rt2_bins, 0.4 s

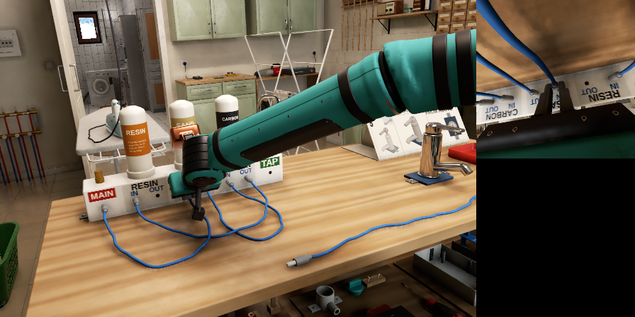R 650 601 45, 75 22 -62, -28 96 0, 13. Base. Camera -196 543 398, 95 -8 -30, -10 -99 -6

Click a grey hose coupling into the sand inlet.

0 137 131 128 129 126 126 254 128 128 128
